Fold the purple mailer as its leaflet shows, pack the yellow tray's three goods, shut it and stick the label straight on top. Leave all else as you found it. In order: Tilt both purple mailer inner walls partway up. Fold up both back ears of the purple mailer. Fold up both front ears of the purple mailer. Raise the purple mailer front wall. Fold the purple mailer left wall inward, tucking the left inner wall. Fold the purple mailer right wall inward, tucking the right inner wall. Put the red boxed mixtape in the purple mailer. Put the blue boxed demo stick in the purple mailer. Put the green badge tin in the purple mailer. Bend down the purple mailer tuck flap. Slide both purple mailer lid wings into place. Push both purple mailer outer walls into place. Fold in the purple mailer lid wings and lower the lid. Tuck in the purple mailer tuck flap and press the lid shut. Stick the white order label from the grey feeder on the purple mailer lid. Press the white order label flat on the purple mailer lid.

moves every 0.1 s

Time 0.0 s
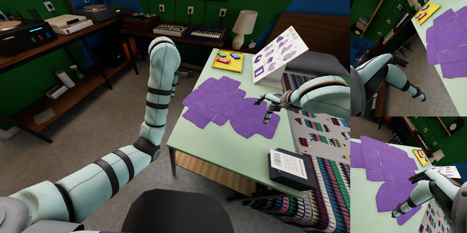C552 R588592328500600500508500600081t513490603i518589604m503590605e633542247 L498580353500600500492500400081t513510603i518411604m503411605e475592287 E505544

R499498499 L499498499
R499495499 L499495499e494497503
R499488498e499495500 L499488498e485490507
R499479498501500500500e499490499 L498479498501500500500e477480509
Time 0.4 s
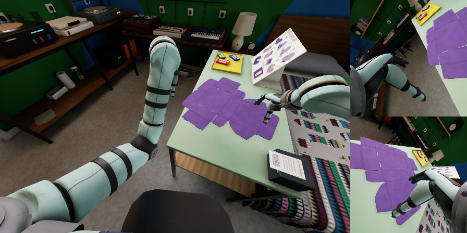C551 R588592329500600500508500600081t513490603i518589604m503590605e632543247 L498579354500600500492500400081t513510603i518411604m503411605e473593290 E505544

R498474498e498486499 L498474497e475473509
R498472498e498484500 L498472497e475469509
R499474499e498484500 L498474499e475469509
R499478500e498484501 L499478500e475470508
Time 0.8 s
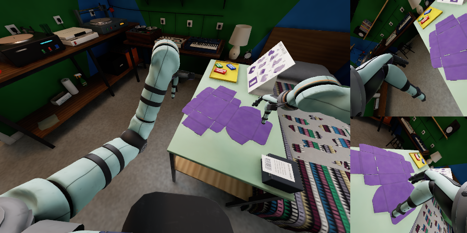C549 R589591335500600501508499600081t513490603i518589604m503590605e633546252 L498579359499600501492501400081t513510603i518411604m503411605e463591299 E505544

R499480500e498485501 L499481500e475470508
R499482500e498486501 L499482500e474469508
R499484499e498487501 L498484500e471467508
R499489499e498491501 L498489499e468467508
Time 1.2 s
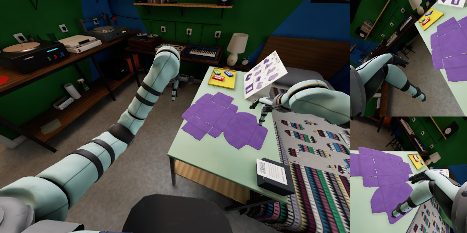C547 R589593338500600501508499600081t513490603i518589604m503590605e632548254 L499581362499600501492501400081t513510603i518411604m503411605e452586305 E505544

L498496499499500499500e474477508
R499499499 Le488491505
R499500500499500500500
hold
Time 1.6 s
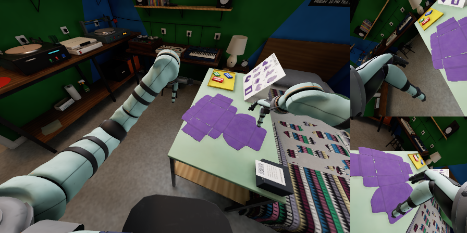C547 R589596339500600500508500600081t513490603i518589604m503590605e632550255 L499583363499600500492500400081t513510603i518411604m503411605e446583308 E505544

hold
L482513503502505498500
L465529508503509496500
L458534511504510495500
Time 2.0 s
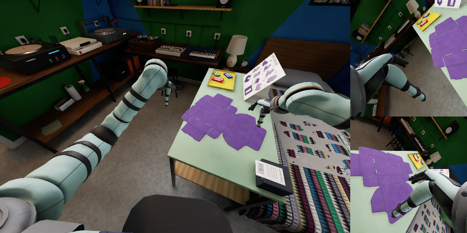C547 R589595339500600500508500600081t513490603i518589604m503590605e631550256 L489592366503600503484503401081t513510603i518411604m503410605e436587305 E505544

L458535512504511495500
L460535511504511496500
L461535511504510496500
L461535511503510496500
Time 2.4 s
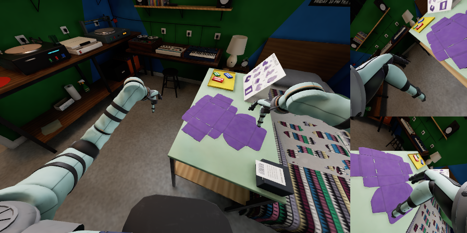C547 R589595339500600500508500600081t513490603i518589604m503590605e632550255 L475606371509599507470509405081t513510603i518411604m503410605e420596295 E505544

L460534511503511496500
L460535511504511496500
L460535511504510495500
L460535511504510495500
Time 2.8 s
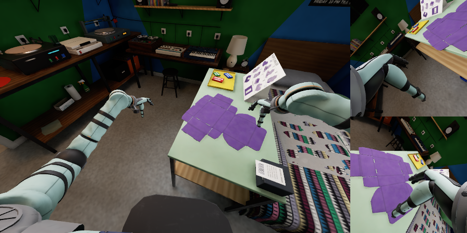C547 R589595339500600500508500600081t513490603i518589604m503590605e632550256 L455624377518598510454517413081t513510603i518411604m503410605e410599287 E505544

L463532511504510496500
L477518506503506498500
L493505501
hold
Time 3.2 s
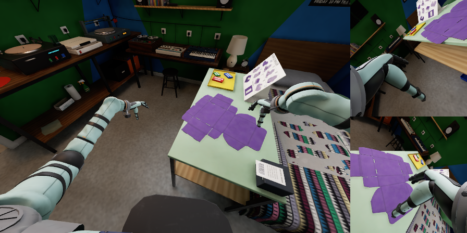C547 R589595339500600500508500600081t513490603i518589604m503590605e632550255 L448631380522597511448521417081t513510603i518411604m503410605e408599286 E505544

hold
hold
hold
L499498499
L499497498
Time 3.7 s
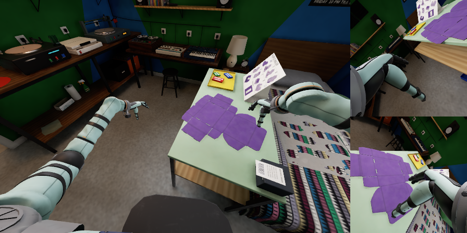C547 R589595339500600500508500600081t513490603i518589604m503590605e632550256 L448631380521597511448521417081t513510603i518411604m503410605e408599286 E505544

hold
hold
hold
R499499499
R496502501501498500500
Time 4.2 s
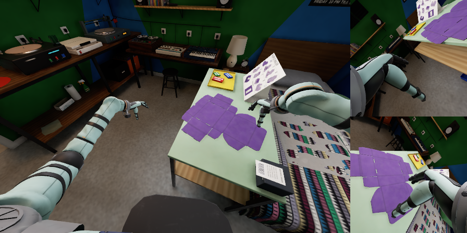C547 R589596339500600500507500600081t513490603i518589604m503590605e632550256 L447631379521597511448521417081t513510603i518411604m503410605e408599285 E505544

R492507505502496501500e498501506
R487514508504493502500e497497508
R482519510505490503500e495496512
R479523510506487504500e494496514
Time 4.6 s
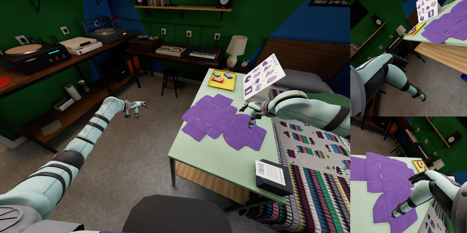C547 R582603344496600505495495600081t513490603i518589604m503590605e631549259 L448631380521597511448521417081t513510603i518411604m503410605e408599286 E505544

R477527508507484504500e494496514
R476530504507481503500e494495514
R477531498507478503500e493492515
R480530491507475503500e493490514
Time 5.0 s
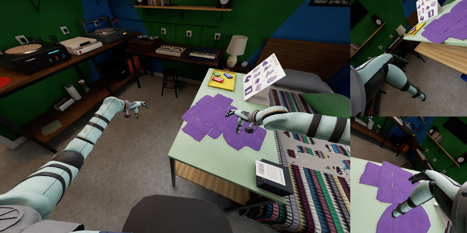C547 R572617345489599513466484592081t513490603i518589604m503590605e628546265 L447631379521597511448521417081t513510603i518411604m503410605e408599285 E505544

R484528483505474503500e492488514
R491525476503475503500e492487513
R496522471501476503500
R501518469499478502500
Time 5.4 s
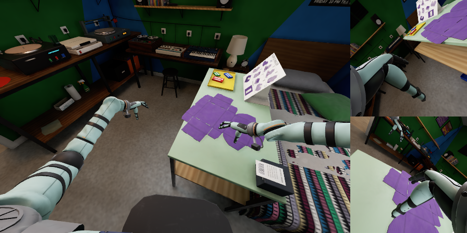C547 R568627336481597512438479576081t513490603i518589604m503590605e625542270 L448631379521597511448521417081t513510603i518411604m503410605e408599285 E505544

R505512471498482502500
R507508475497486502500
R505505481497490501500e495492508
R503502490498495500500e495495506
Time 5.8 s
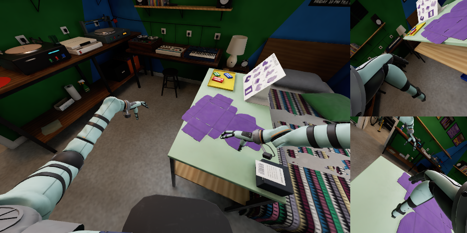C547 R570632326477597504424479561081t513490603i518589604m503590605e623538272 L447631379521597511448521417081t513510603i518411604m503410605e408599285 E505544

R501500496e498498505
Re498500502
hold
hold
hold
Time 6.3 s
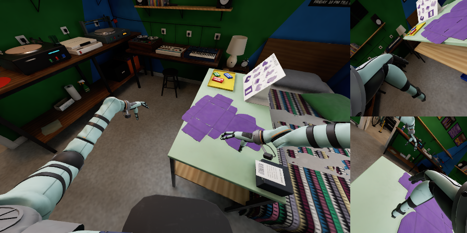C547 R571632325477597503423480560081t513490603i518589604m503590605e623538272 L448631380521597511448521417081t513510603i518411604m503410605e408600285 E505544

hold
R500497498
hold
R499498498
hold
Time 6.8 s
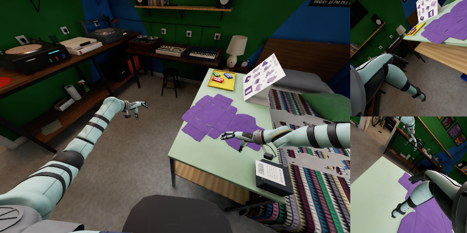C547 R571632325477597503423480560081t513490603i518589604m503590605e623537272 L447631380521597511448521417081t513510603i518411604m503410605e408599285 E505544

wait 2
Lm500502500
Li498500500m500517498
Li496500500m500540486
Li496500500m501548466
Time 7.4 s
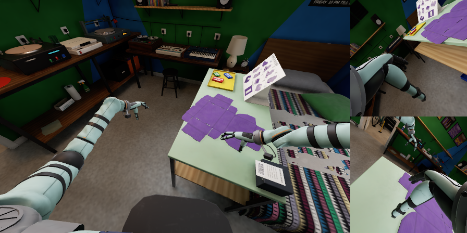C547 R571632324477597503423480560081t513490603i518589604m503590605e623537272 L447631380521597511448521417078t513510603i516411604m503428603e408599285 E505544

Li497500500m502536461
Lm502516470
hold
Lm500501495
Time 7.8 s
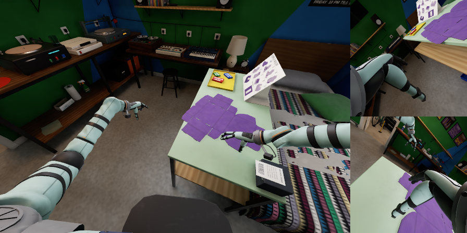C547 R571632324477597503423480560081t513490603i518589604m503590605e623537272 L447631380521597511448521417061t513511603i513411604m505463564e408599285 E505544

hold
Rm500498500
Ri498500500m500483498
Ri496500500m500460486
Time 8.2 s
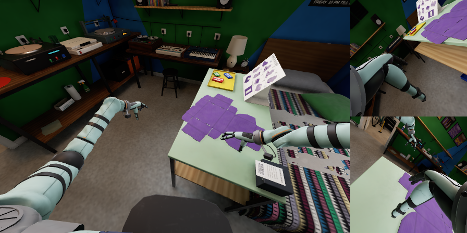C547 R571632324477597503423480560081t513490603i518589604m503586605e623537272 L447631380521597511448521417061t513511603i513411604m505464563e408599285 E505544

Ri496500500m501451466
Ri497500500m502464461
Rm502484470
hold
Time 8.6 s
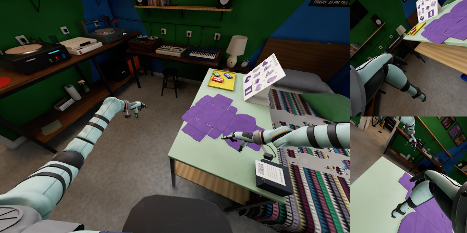C547 R571632324477597503423480560061t513490603i513589604m505537567e623537272 L447631380521597511448521417061t513511603i513411604m505464563e408599285 E505544

Rm500499495
hold
Rm500500499 B500502498
B500505493
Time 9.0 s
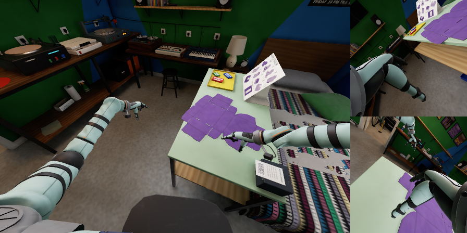C547 R570632324477597503423479560061t513489603i513589604m505536562e623537272 L447631380521597511448521417061t513511603i513411604m505464563e408599285 E505544

B500510487
B501515480
B501519474
B502524468
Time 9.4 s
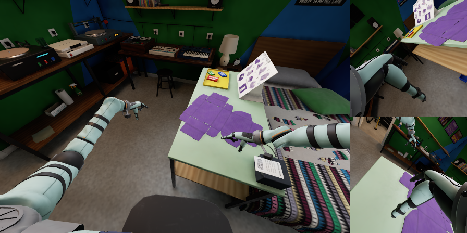C547 R570632325477597503423479560061t513489603i513589604m505537562e623537274 L447631380521597511448521417061t513511603i513411604m505464563e408599284 E505544

B502529462
B502533456
B503536451
B503540446
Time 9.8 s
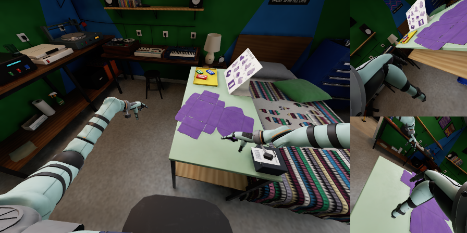C547 R570632325477597503423479560061t513489603i513589604m505537562e623537272 L447631380521597511448521417061t513511603i513411604m505464563e408599286 E505544

B504544441
B504547436
B505550432
B505553429
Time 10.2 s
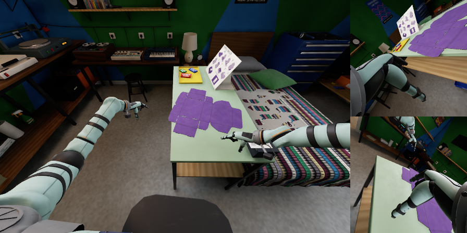C547 R570632325477597503423479560061t513489603i513589604m505537562e623537273 L447631380521597511448521417061t513511603i513411604m505464563e408599286 E505544

B505555426
B506557423
B506559421
B506560419
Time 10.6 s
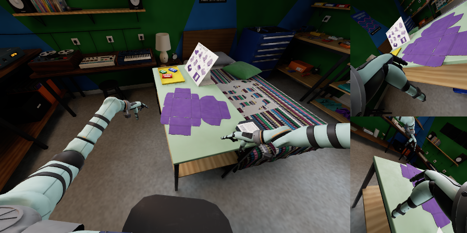C547 R571632325477597503423479560061t513489603i513589604m505537562e625537276 L447631380521597511448521417061t513511603i513411604m505464563e409599283 E505544

B507561418
B507562417
B507562417
B507562417
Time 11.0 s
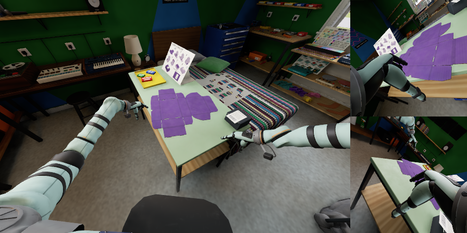C547 R571632325477597503423479560061t513489603i513589604m505537562e625537276 L448631380521597511448521417061t513511603i513411604m505464563e410599283 E505544

B506561417
B506560419
B506559421
B506557422
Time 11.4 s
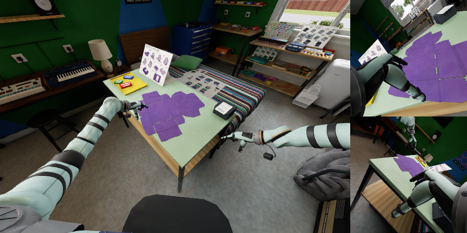C547 R571632325477597503423480560061t513489603i513589604m505537562e623537273 L448631380521597511448521417061t513511603i513411604m505464563e408599286 E505544

B506556424
R501499500 B505554428
B505551432
B505548436
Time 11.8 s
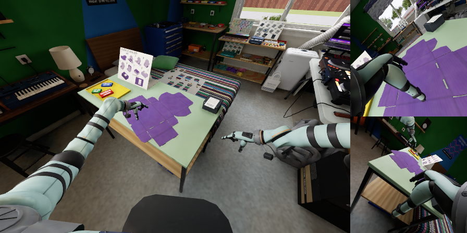C547 R571632325477597503423480560061t513489603i513589604m505537562e624537273 L448631380522597511449521417061t513511603i513411604m505464563e409599286 E505544

B504545440
B503541444
B503537449
B503534455
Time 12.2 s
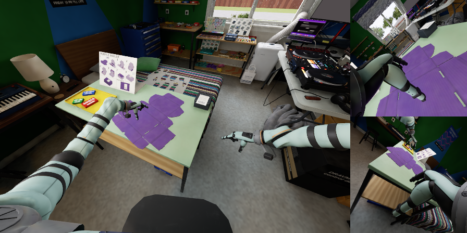C547 R571632325477597503423480560061t513489603i513589604m505537562e625537274 L448631380522597511448521417061t513511603i513411604m505464563e409599284 E505544

B502530461
B502525466
B501521472
B501516478
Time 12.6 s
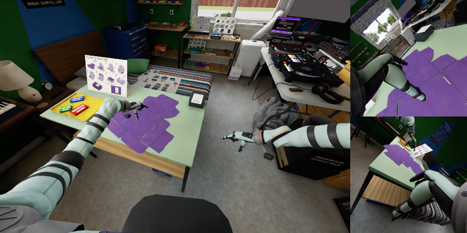C547 R571632324477597503423480560061t513489603i513589604m505537562e624537273 L448632379522597511449521417061t513511603i513411604m505464563e409599284 E505544

B501511485
B500506491
B500503496
B501506498
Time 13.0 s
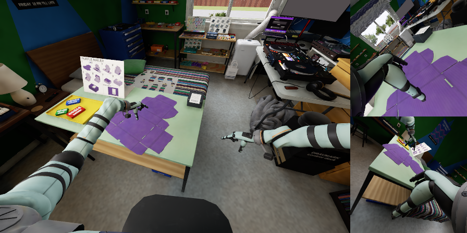C547 R571632325477597503423480560061t513489603i513589604m505537562e623537272 L447631380521597511448521417061t513511603i513411604m505464563e408599285 E505544

B503514496
B504522493
B506531490
B507539488
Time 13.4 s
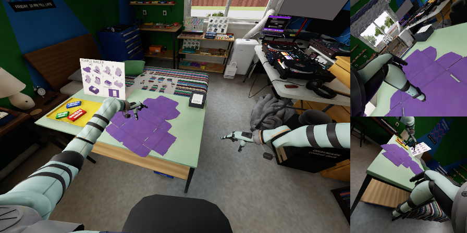C547 R570632325477597503423479560061t513489603i513589604m505537562e623537273 L446631380521597511448521417061t513511603i513411604m505464563e408599285 E505544

B509545486
B510551484
B511557481
B512561480
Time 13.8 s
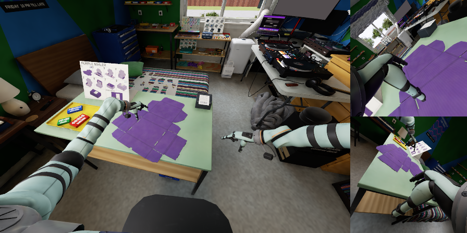C547 R570632325477597503423479560061t513489603i513589604m505537562e625537273 L447631380521597511448521417061t513511603i513411604m505464563e410599284 E505544

B513565479
B514567479
B514567478
B513567478
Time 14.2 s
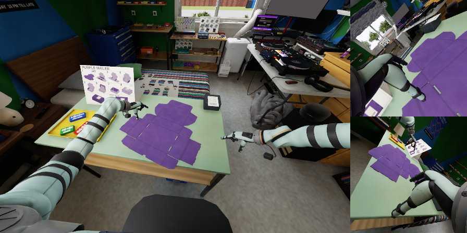C547 R571632325477597503423480560061t513489603i513589604m505537562e627537272 L448632380522597511449521417061t513511603i513411604m505464563e412599284 E505544

B513566479
B513564480
B512560481
B511555482
